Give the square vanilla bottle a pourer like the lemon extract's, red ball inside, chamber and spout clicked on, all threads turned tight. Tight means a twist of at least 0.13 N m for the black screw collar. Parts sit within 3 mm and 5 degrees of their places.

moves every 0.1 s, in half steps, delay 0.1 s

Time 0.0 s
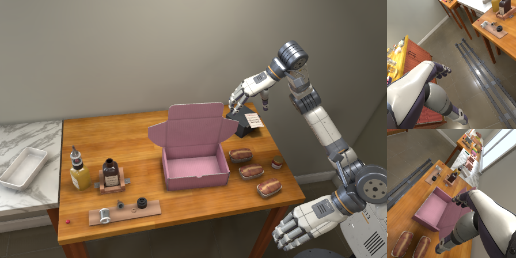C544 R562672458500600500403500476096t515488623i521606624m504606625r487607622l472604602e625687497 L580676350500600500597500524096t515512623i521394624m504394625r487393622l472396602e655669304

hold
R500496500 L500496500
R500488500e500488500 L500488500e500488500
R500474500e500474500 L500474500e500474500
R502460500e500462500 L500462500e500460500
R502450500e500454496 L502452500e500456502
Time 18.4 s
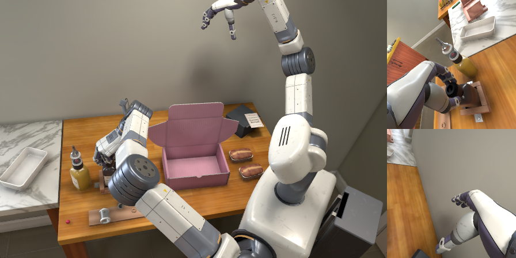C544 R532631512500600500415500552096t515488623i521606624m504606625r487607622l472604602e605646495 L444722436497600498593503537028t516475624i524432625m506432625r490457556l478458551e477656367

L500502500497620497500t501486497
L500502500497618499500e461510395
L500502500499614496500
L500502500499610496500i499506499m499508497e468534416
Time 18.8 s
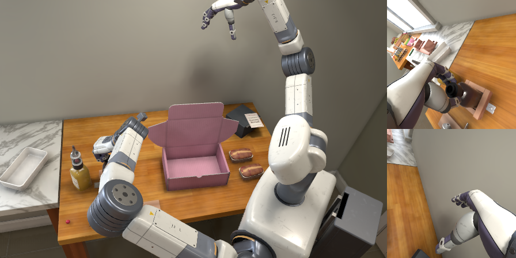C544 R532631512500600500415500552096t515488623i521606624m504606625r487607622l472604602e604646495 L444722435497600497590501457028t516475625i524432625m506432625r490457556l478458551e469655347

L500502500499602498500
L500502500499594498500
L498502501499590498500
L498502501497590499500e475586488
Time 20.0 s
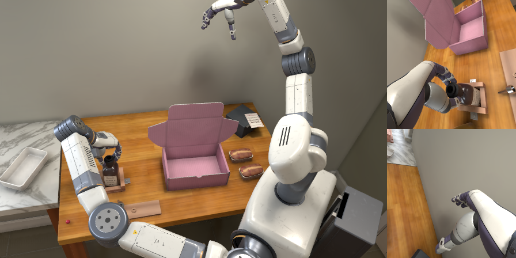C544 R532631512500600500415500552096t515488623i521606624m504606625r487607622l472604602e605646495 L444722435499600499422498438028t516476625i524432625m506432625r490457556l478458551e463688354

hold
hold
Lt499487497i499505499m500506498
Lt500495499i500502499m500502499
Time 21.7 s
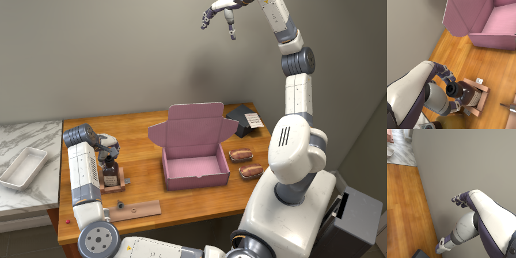C544 R532631512500600500415500552096t515488623i521606624m504606625r487607622l472604602e605646495 L443722435497600497461496408043t515482624i524425625m506424625r490459564l479461558e459687338

L503500503503404501500r500501501
L503498501503404503500
L499498498503404503500
L500500500504398501500
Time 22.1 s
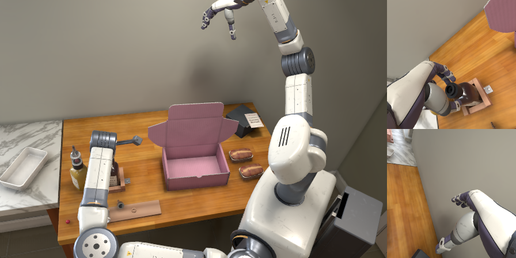C544 R532631512500600500415500552096t515488623i521606624m504606625r487607622l472604602e605646495 L444722435498600497528498404043t515482624i524425625m506424625r490459566l479461560e460679331

L499500503504390501500
L501500504503384503500
L501500504501380504500
L501500502501378504500e531486606
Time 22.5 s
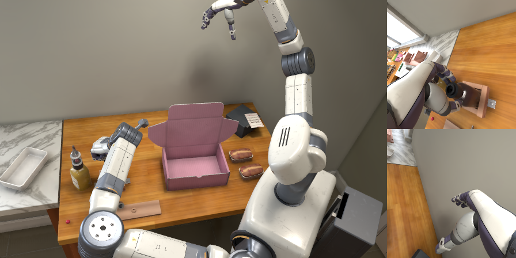C544 R532631512500600500415500552096t515488623i521606624m504606625r487607622l472604602e604646495 L444722435498600498589501454043t515482624i524425625m506424625r490460566l479461560e462673341

L501500502503380501500
L501500502503380501500e545496609
L503504501500382500500e559480609
L503500501501410502500e554474587
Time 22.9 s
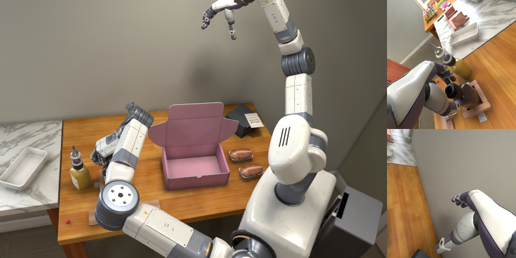C544 R532631512500600500415500552096t515488623i521606624m504606625r487607622l472604602e605646495 L444722436497600499594503535043t515482624i524425625m506424625r490460566l479461560e468672361

L503496501501454502500
L502498499500486500500
hold
hold
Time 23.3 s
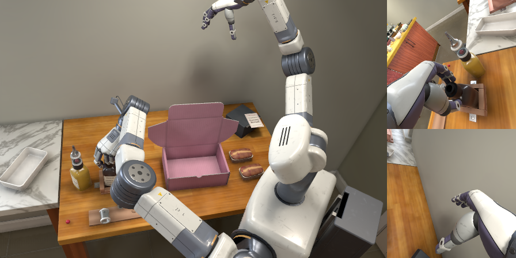C544 R533631512500600500415500552096t515488623i521606624m504606625r487607622l472604602e605646495 L444722436497600498572504569043t515482624i524425625m506424625r490460566l479461560e475668372

hold
hold
hold
hold
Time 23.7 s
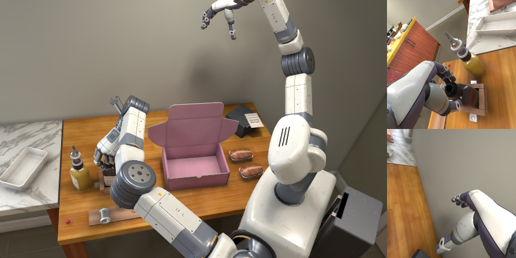C544 R532631512500600500415500552096t515488623i521606624m504606625r487607622l472604602e605646495 L444722436497600498572503569043t515482624i524425625m506424625r490460566l479461560e475669373

hold
L500502500
hold
hold
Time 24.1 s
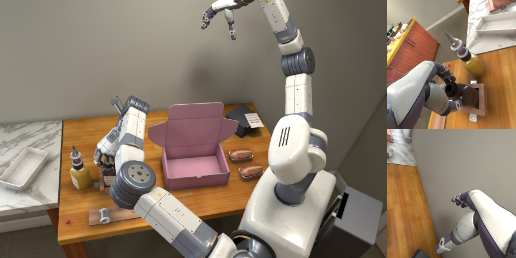C544 R532631512500600500415500552096t515488623i521606624m504606625r487607622l472604602e605646495 L444722436497600498572503569043t515482624i524425625m506424625r490460566l479461560e475669373

Lt500495500i500504500m500504500
hold
Li500504500m500504500
Lt500496500i500504500m500504500
Li500504500m500504500
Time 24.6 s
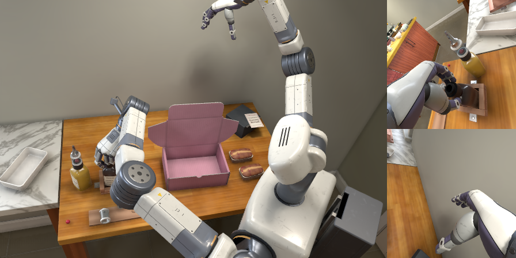C544 R532631512500600500415500552096t515488623i521606624m504606625r487607622l472604602e605646495 L444722436497600498572503569035t515478624i524428625m506428625r490460566l479461560e475669372

Lt500496500i500501500m500501500
Lt500499500
Lt501494499i499503499m500503499r500500499l500500499
Lt501489497i499506498m500506498r500500497l501500497
Lt501487497i499507499m500507498
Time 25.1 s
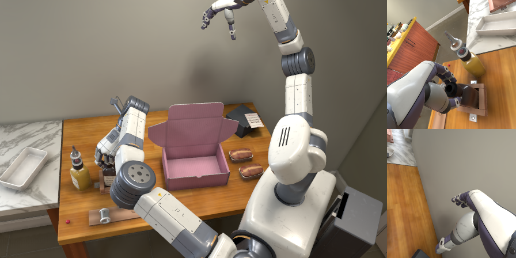C544 R532631512500600500415500552096t515488623i521606624m504606625r487607622l472604602e605646495 L444722436497600498572503569031t515476624i524430625m506429625r490460566l479461560e475669372

L500500500500510500500t501487497i499507499m500507498r500500497l501499497
L500500500499550498500r500500497l501500497
L500500500497590499500e467472423
L501500497497614497500r500500497l500500498
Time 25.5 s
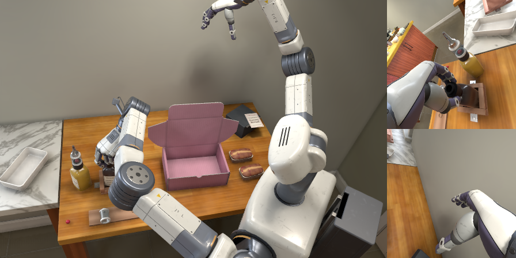C544 R532631512500600500415500552096t515488623i521606624m504606625r487607622l472604602e605646495 L444722436497600498580503560029t515474624i523431625m506430625r490460562l479461556e473668369

L501500497497618497500e462482390
L502500499499618496500r500499497l500500498
L502500499499618496500
L502500499499616496500t500487497l500499498e473524404
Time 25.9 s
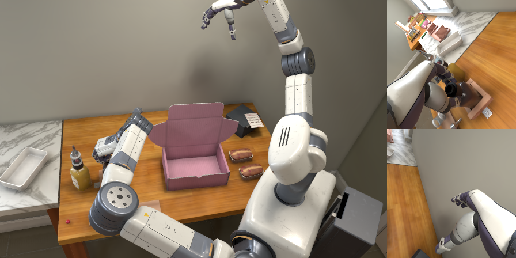C544 R532631512500600500415500552096t515488623i521606624m504606625r487607622l472604602e605646495 L444722435498600498599502484029t515475624i523431625m506431625r490459559l479461554e466664349

L501500497497612499500r499499498
L499500498497604499500
L499500498499598496500
L499500498499592496500r500498499l500499499e489542481
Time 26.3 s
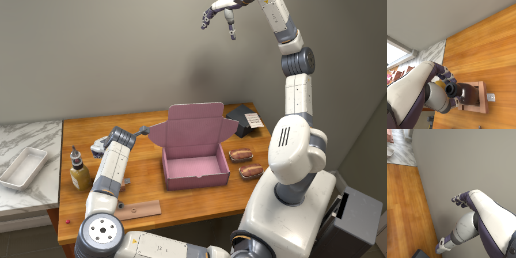C544 R532631512500600500415500552096t515488623i521606624m504606625r487607622l472604602e605646495 L444722435497600497560500420029t515474624i523431625m506431625r490458556l479460552e461670333

L499500498499590496500
L498500501497592499500e492562520
L498500501497598499500e494580549
L497500499497608497500
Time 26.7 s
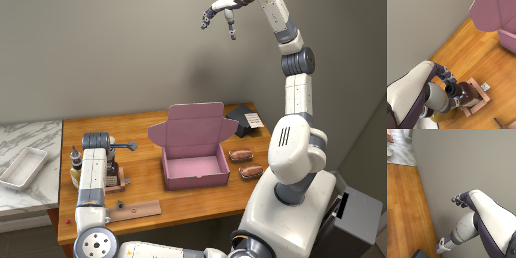C544 R532631512500600500415500552096t515488623i521606624m504606625r487607622l472604602e605646495 L444722435497600498501498400029t515475624i523431625m506431625r490457556l478459551e459680332

L497502499497614497500
L500500500497616499500
L502500499498588501500
L500500500498544501500
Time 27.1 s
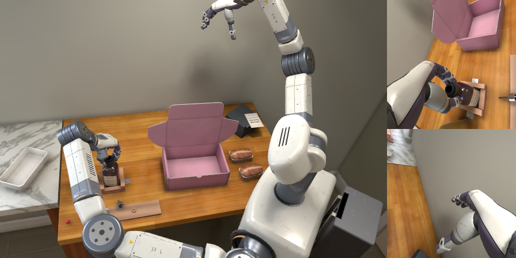C544 R532631512500600500415500552096t515488623i521606624m504606625r487607622l472604602e605646495 L444723435498600499432498427028t515475624i523431625m506431625r490457556l478459551e461689350

hold
hold
hold
L500500500
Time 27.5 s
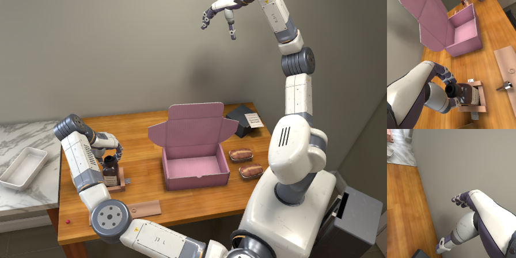C544 R532631512500600500415500552096t515488623i521606624m504606625r487607622l472604602e605646495 L444723435498600499419498441028t515475624i523432625m506431625r490457556l478459551e464688357

Lt499488497i500505499m500505499
Lt499494499i500502500m500502500
Lt500501500i500499500m500499500
Lt501503500i500497500m500498500
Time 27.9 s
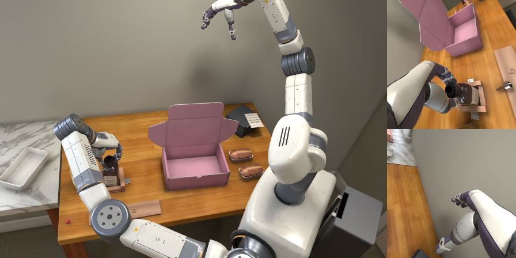C544 R532631512500600500415500552096t515488623i521606624m504606625r487607622l472604602e605646495 L444723435498600499419497441029t515475624i524431625m506431625r490457556l478459551e464688357

Lt501504500i500495500m500496500
Lt500506500i500494500m500494500r500501502l500501502
Lt500504500i500496500r500502506l501502505
Lm500498500r500502504
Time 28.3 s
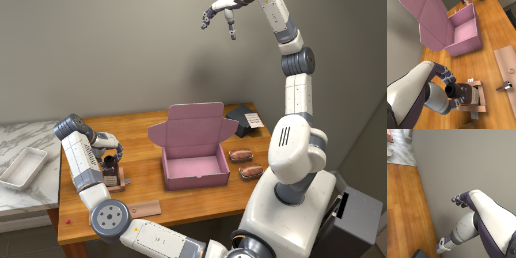C544 R532631512500600500415500552096t515488623i521606624m504606625r487607622l472604602e605646495 L444723435498600498419497441038t515480625i524426625m506427625r490457556l478459551e464688357

Lr500503504
L500500500500468500500r500502504l500500502
L500500500501424502500e473504412
L499500496503394503500l500500502
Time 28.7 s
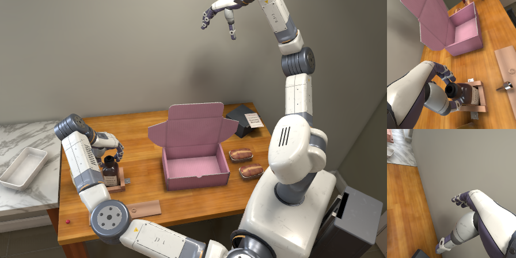C544 R532631512500600500415500552096t515488623i521606624m504606625r487607622l472604602e605646495 L444723435497600498423497436042t515482624i524425625m506425625r490460562l479461556e463688355

L501498497505388502500r500500502
L503498501505392502500l500500502e492472416
L503500503504398501500r500499501
L501500502504402501500r500499501
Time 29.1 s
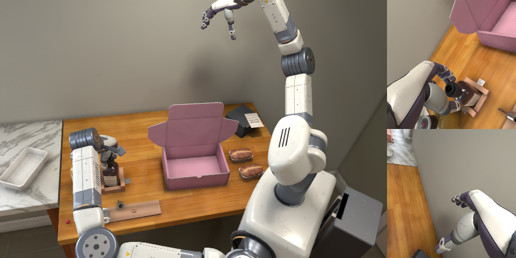C544 R532631512500600500415500552096t515488623i521606624m504606625r487607622l472604602e604646495 L444723435497600497485497401042t515482624i524425625m506425625r490461565l478461558e459686335

L501500502504404501500l501500501
L500498500503402503500
L501500502503396501500
L501500502503388501500
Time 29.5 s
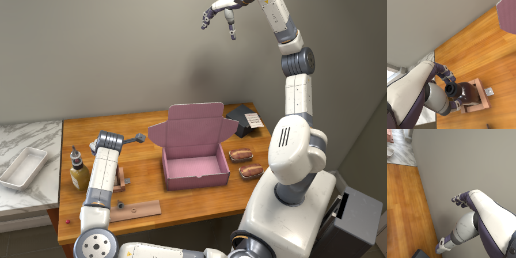C544 R532631512500600500415500552096t515488623i521606624m504606625r487607622l472604602e604646495 L444723435498600498550499413042t515482624i524425625m506425625r490460566l479461559e460679332

L499500504503382503500
L499498503503380503500
L499500503503378503500
L500502500501380502500e535498613
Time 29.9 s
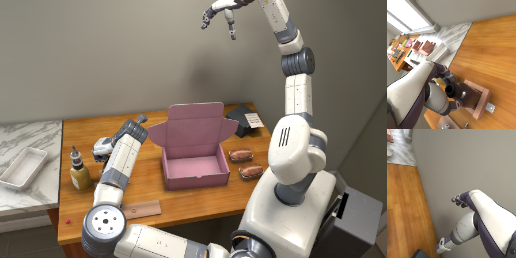C544 R532631512500600500415500552096t515488623i521606624m504606625r487607622l472604602e604646495 L444723435498600499596502474042t515482624i524425625m506425625r490460566l479461560e462674346

L503502501500380500500e545492611
L503502501500380500500e559474609
L503500501501408502500e552474583
L502496499501454502500
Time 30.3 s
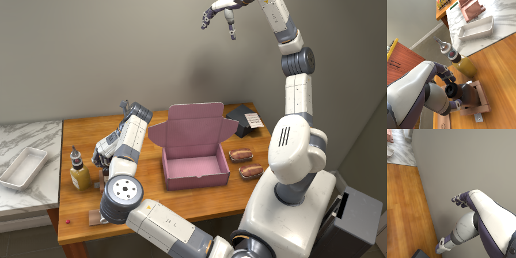C544 R532631512500600500415500552096t515488623i521606624m504606625r487607622l472604602e605646495 L444723435498600499585502553042t515482624i524425625m506425625r490460566l479461560e471672367

hold
hold
hold
L501502502
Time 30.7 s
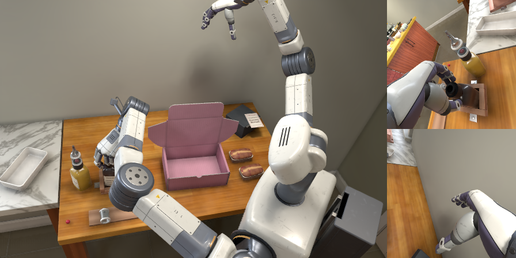C544 R532631512500600500415500552096t515488623i521606624m504606625r487607622l472604602e605646495 L444722435497600499572503569042t515482624i524425625m506425625r490460566l479461560e474670372

Lt500499500i500501500m500501500
Lt500495500i500505500m500505500
hold
Lt500495500i500505500m500505500
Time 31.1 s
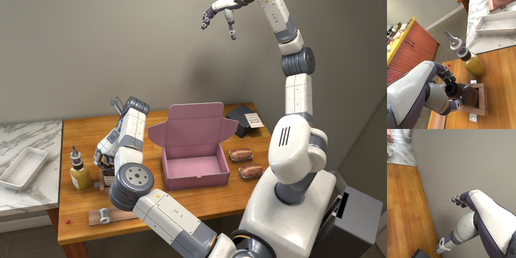C544 R532631512500600500415500552096t515488623i521606624m504606625r487607622l472604602e605646495 L444723435497600498572503569040t515481624i524426625m506426625r490460566l479461560e474670372

Lt500496500i500505500m500504500
Lt500496500i500505500m500504500
Lt500499500i500501500m500501500
Lt500493498i499503499m500502499r500500499l500500499
Lt501487497i499505498m500504498r500500497l500500497
Lt501485496i499507498m500506498
